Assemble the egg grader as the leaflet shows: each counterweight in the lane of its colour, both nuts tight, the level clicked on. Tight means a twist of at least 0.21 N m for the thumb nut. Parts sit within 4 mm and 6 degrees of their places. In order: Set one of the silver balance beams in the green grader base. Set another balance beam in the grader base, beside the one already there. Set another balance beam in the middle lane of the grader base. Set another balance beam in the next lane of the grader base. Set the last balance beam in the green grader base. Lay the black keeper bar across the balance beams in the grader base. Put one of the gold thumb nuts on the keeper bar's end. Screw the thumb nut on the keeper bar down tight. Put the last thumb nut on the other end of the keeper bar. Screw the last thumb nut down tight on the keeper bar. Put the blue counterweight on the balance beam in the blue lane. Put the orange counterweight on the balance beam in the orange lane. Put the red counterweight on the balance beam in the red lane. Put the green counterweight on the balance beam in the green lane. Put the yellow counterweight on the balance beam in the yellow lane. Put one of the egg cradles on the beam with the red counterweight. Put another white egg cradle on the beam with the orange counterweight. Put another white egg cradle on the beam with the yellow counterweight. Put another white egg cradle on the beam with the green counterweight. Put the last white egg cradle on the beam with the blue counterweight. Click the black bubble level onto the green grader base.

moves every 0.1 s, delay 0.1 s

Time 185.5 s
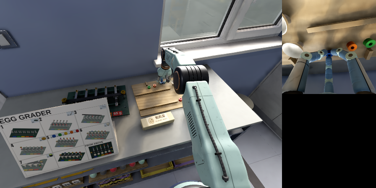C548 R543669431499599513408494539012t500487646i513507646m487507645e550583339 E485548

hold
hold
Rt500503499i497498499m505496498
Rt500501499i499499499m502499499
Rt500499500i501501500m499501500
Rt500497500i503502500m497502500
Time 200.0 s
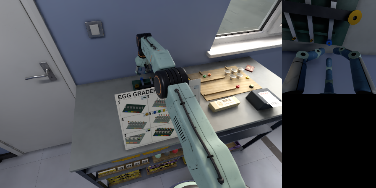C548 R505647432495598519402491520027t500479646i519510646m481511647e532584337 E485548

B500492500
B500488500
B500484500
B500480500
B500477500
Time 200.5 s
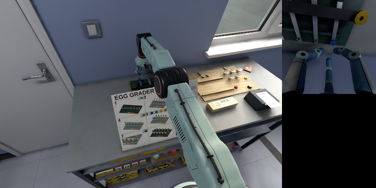C548 R505647432495598519402491520027t500479646i519510646m481511647e532584337 E485548

B500474500
B500471500
B501468501
B501466501
B500465500
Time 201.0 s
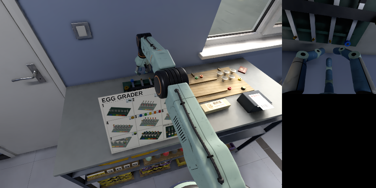C548 R505647432495598519402491520027t500479646i519510646m481511647e532584337 E485548

B500463500
B500462500
B500462500
B500462500
B500463501
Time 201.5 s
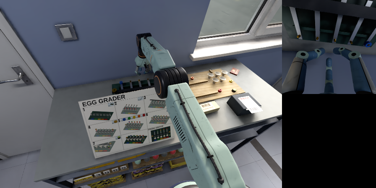C548 R505647432495598519402491520027t500479646i519510646m481511647e532584337 E485548

B501463501
B501465500
B500466500
B500468500
B500471500
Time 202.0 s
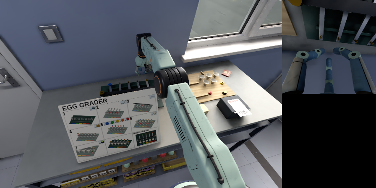C548 R505647432495598519402491520027t500479646i519511646m481511647e532584336 E485548

B500475500
B500478500
B500481500
B500484500
B500488500
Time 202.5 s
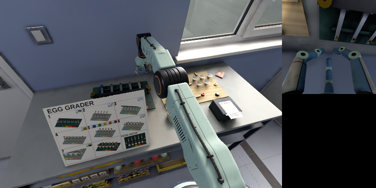C548 R505647432495598519402491520027t500479646i519510646m481511647e532584337 E485548

B500493500
hold
hold
R508500500t500497500i502502500m498501500
R520500500499499499500
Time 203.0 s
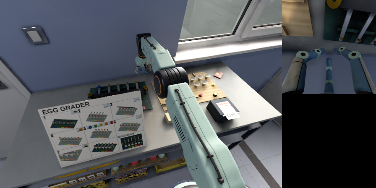C548 R505647432495598519402491520027t500479646i519511646m481511647e532584337 E485548

R533499500m498501500
R542501500498499499500
R552499500498498498500
R561500501497498498500
R564499501497498498500
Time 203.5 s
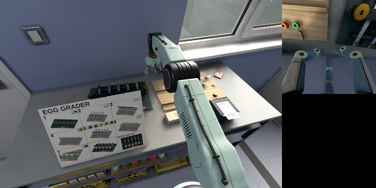C548 R524647433497599517402493518032t500476646i521512646m479512647e541577337 E485548

R565502500497498497500
R563504500498498497500
R559510500498498498500
R542521501498499498500
R524532500498500499500
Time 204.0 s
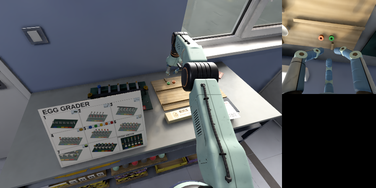C548 R558649433500599512401498514032t500476646i521512646m479512647e557580339 E485548

R509531501
R502522501
R500511500
hold
hold
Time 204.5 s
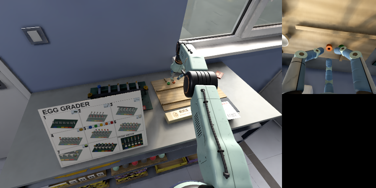C548 R565662433500599510401499514032t500476646i521512646m479512647e561590340 E485548

R500508501
R500516501
R500520501
R500517501t500504500i497498500m505497500
R500510500
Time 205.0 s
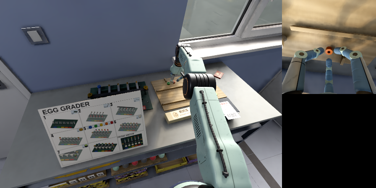C548 R565667433500599510401499514032t500476646i521512646m479512647e561594341 E485548

R500504500i497498501
Rt500504501i496498501m504497500
Rt500504500i496498500m503498500
Rt500502500i498499499m501500499
Rt500504498i493496497m507496497
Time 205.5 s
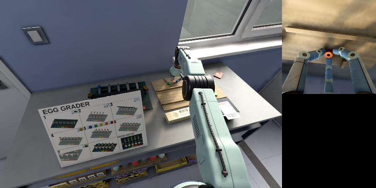C548 R565670434500599511401499514022t500482647i517510647m485509647e561595341 E485548

Rt500509495i488492493m513492492
R500501500t500512494i485491492m516490491
hold
Rt500508496i490494495m511492494
R500499500i491494495
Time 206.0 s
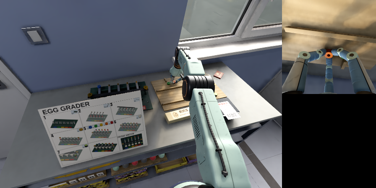C548 R565670434500599511401499514015t500483646i513508645m487508645e561596341 E485548

R500491500
R500481500t500509496
R500468500
R497460499500499499500
R483456498500497500500
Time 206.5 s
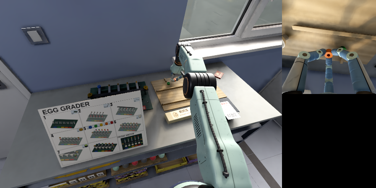C548 R565663433500599511401499514016t500483646i514508645m487507645e561591341 E485548

R466461495500496500500
R450477493500494500500
R440492492501492500500i491495496m510491494
R435499492501492501500
R436499491501492501500t500510495i490494495m511491493
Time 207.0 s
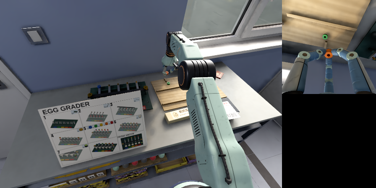C548 R545647431500599512400499505016t500483646i514508645m487507645e550574337 E485548

R436500491501492501500t500509496i492494496m510492494
R435500491501492501500
R436500492501492501500
R436500492501492501500
R436500492501492501500
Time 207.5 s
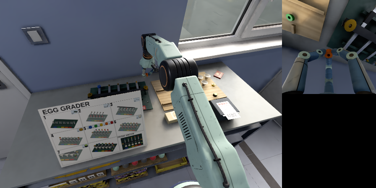C548 R510647426497599514401498490016t500483646i514508646m487507646e534572334 E485548

R441502492501492500500
R451510493502493500500t500510495i491493495m511491493
R465519495501495501500
R482521498t500511495i490493495m512490493
R494519500t500510495i492494495m510491494
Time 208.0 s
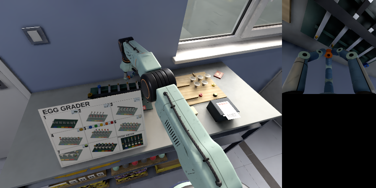C548 R481651422495599515403498477016t500483646i514508646m487507645e520585333 E485548

R499510501
R500504500
hold
hold
hold
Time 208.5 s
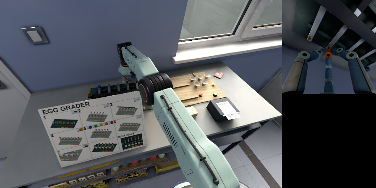C548 R479656421494599515403498476016t500483646i513507645m487506646e519588333 E485548

hold
Ri493494496
R501500501
hold
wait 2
R500501499
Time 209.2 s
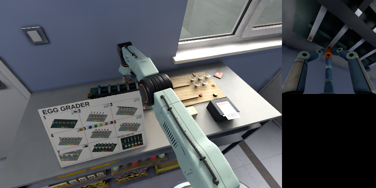C548 R480656422494599515403498476016t500483646i514507645m487506646e519589333 E485548

R500503499
R500504499500500499500
R501506499499500499500t499511495i494494497
R500506499
R500506500
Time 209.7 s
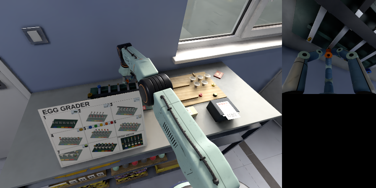C548 R480658421495599514403498476016t500483646i514507645m487506646e519590333 E485548

R499505500
R499506500
R499504500
hold
R500500500t499512494i492494495m511490493
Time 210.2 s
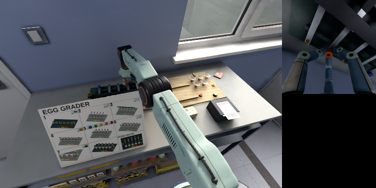C548 R479661421495599514403498476016t500483646i514507646m487506646e518592333 E485548

hold
hold
R500499500t500506497i496497498m506495497
Rt500500501i500500501m501500500
R500498500t500498500i502501500m498501500
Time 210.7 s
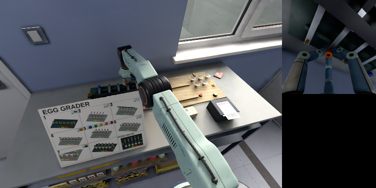C548 R479661421495599514403498476016t500483646i514507646m487506646e518592333 E485548

R500497500t500497500i503502500m497502500
R500491500
R501482500t500501500i500499500m500499500
R505472499500501500500t500498500i504502500m495503500
R513468498499504500500t500497500i504503500
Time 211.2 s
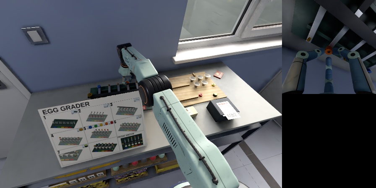C548 R480657421495599514403498476023t500479646i517509646m484508646e518590333 E485548

R531476495498510501500m495504500
R549490492497516502500i502502501
R559496490497519502500t500499501
R561499489497519501500m500501501
R562500489497520501500
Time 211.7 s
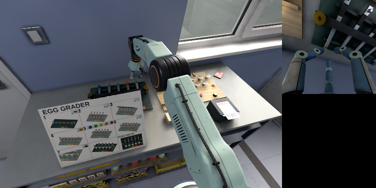C548 R499647418495599512400495498032t500476646i521512647m479512646e529566331 E485548

R562500490497520501500
R563500490497520501500
R563500490496520501500
R562499490496520500500
R561499490497520500500
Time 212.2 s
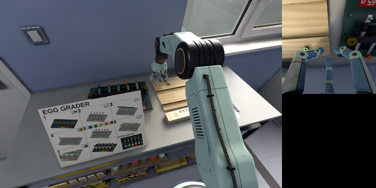C548 R533647413496600508407493535032t500476647i521512647m479512647e545553328 E485548

R561500490497520500500
R562500490497520500500
R562500490497520499500
R563500490497521499500
R561500490498520499500
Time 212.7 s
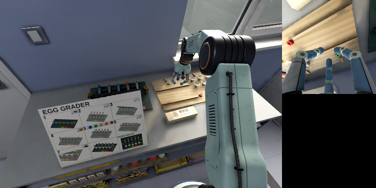C548 R567647407498600504427496568032t500476647i521512647m479512647e561550326 E485548

R562501490498520499500
R560505490498519499500
R556511491498518499500
R540521494498513499500
R522530497499507499500
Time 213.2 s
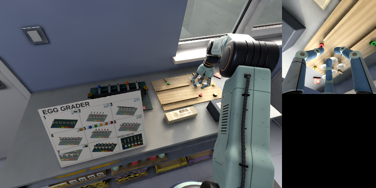C548 R600649402500600500456500590032t500476647i521512647m479512647e577554325 E485548

R509530499500503499500
R502522499
R500511499
hold
hold
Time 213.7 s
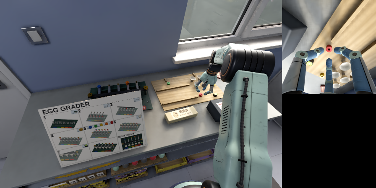C548 R606661401500600499463501593032t500476647i521512647m479512647e580560328 E485548

R499508501
R499517501
R500520500
R501517500t500506500i495497500m505497500
R500510500
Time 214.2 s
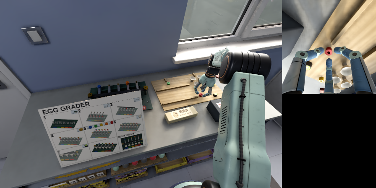C548 R606667401500600499462501593032t500476647i521512647m479512647e581564329 E485548

R500504500t500506500i495497500m505497500
R500501500t500502499i498499499m502498499
R500501500t500506498i493496497m507496497
Rt500511495i487493493m513492493
Rt500511495i487493493m513492493
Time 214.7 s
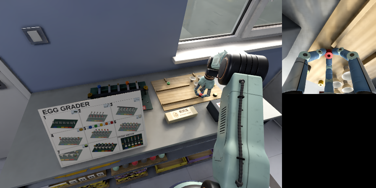C548 R606670401500600499462501593019t500483646i515509646m485509646e581565330 E485548

Rm513492493
Rt500510495i489493494
hold
Ri488492494
R500499500t500511495
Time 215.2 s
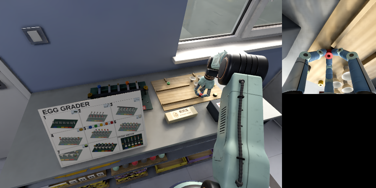C548 R606670401500600500462501593016t500484646i514508645m486508646e581565330 E485548

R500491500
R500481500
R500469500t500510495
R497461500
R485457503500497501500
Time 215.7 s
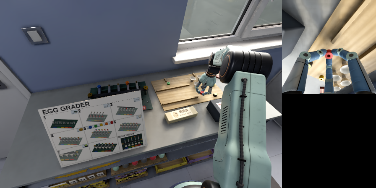C548 R606662401500600500462500593016t500484646i513508646m486508646e580561328 E485548

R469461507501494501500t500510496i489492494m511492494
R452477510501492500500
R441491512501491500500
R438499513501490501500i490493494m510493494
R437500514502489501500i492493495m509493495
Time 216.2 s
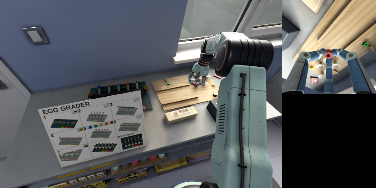C548 R587647405500600501453499588015t500483647i512508646m487508646e570552326 E485548

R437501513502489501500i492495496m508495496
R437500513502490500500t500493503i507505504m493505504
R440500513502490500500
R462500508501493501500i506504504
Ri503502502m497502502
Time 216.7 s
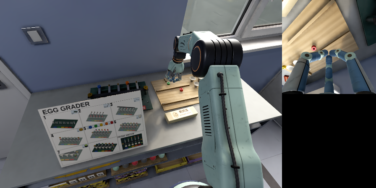C548 R552647412499600505436496577009t500487646i511506645m489506645e554554328 E485548

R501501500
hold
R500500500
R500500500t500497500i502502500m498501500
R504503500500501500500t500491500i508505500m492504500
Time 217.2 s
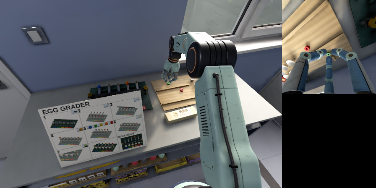C548 R549647413498600505434495575015t500484646i513508647m486508647e553554329 E485548

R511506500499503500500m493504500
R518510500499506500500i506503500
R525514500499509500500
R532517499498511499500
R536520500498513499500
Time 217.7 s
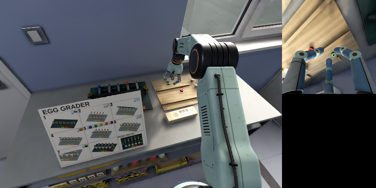C548 R556651413499600503441496581032t500476646i521512647m479512647e556557330 E485548

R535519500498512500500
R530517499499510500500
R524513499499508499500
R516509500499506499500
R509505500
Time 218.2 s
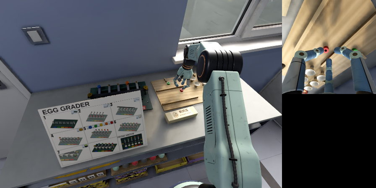C548 R573660413500600500458500591033t500475646i521512647m479512647e564564333 E485548

hold
hold
hold
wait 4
R499500500
hold
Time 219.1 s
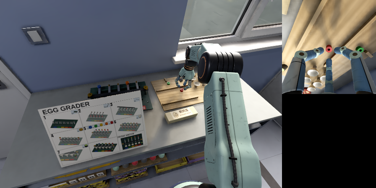C548 R576662413500600500461500592033t500475646i521512647m479512647e565565334 E485548

hold
R501508500
R501516500
R501519500
R501517500t500505500i496498500m504497500
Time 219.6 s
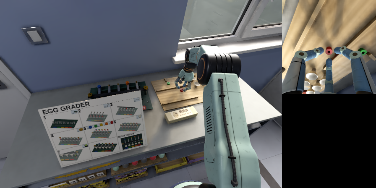C548 R576666413500600500461500592033t500475646i521512647m479512647e566567334 E485548

R500510500
R500504500t500505500i496498500m504497500
Rt500505500i496497500m505498500
R500501500t500502500i498499500m502499500
R500501500t500504498i494497497m506497497
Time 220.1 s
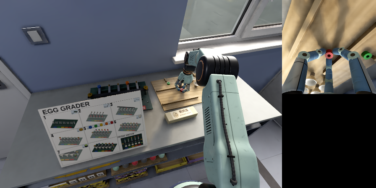C548 R576670413500600500461500592021t500482647i517509647m484509647e566570335 E485548

Rt500508496i489494494m511494494
Rt500506497i492495496m509495496
Rt500507498i491495496m509495496
Rt500508497i489494495m511494495
Rt500509496i488493494m511493494
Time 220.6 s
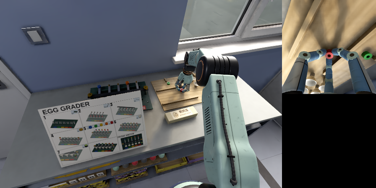C548 R576670413500600500461500592016t500484646i515508646m486508646e566570335 E485548

R500498500
R500491500m511494494
R500483500
R500471500
R498461500
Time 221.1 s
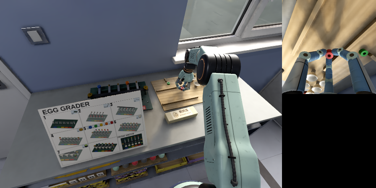C548 R576665413500600500461500592016t500484646i514508646m486508646e566568335 E485548

R486457502501497500500
R471461504501494500500
R454475507501490501500
R443491509502487501500
R439499509502487500500
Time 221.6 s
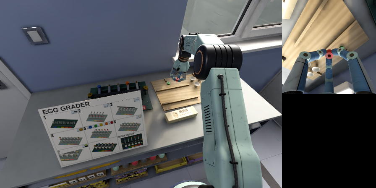C548 R561647415499600502451498587016t500484646i514508646m486508646e559558331 E485548

R439500509502487500500
R438500508503486501500
R438500509503486501500i487493493m512494493
R439500509503486500500
R439501509503486500500
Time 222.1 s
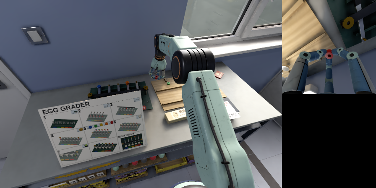C548 R527647419498600506430494571016t500484646i514508646m487508646e544563332 E485548

R440500509503487500500t500509496m512494494
R443502508503488500500t500510495i486492492m513493493
R454511506502490501500i486491492m514493493
R468520505501493501500t500511494i485491491m515492492
R484522503501496500500t500513494i483490490m516491491
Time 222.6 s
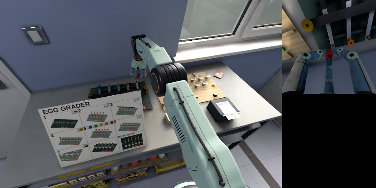C548 R498650423497599510416492554015t500484646i514508646m487508646e529578335 E485548

R495518502
R500510501
hold
hold
hold
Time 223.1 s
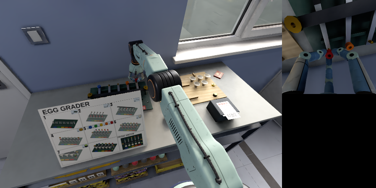C548 R496656424497599511415492552015t500485646i514508646m487507646e526587336 E485548

hold
R500502500
R500504500
R500505501
R500506501
R500506501
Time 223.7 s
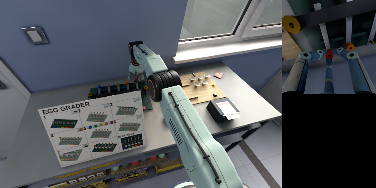C548 R496658424497599511415492552015t500485646i514508646m487507646e526588336 E485548

R499506500
R499505500
R499503500
hold
hold
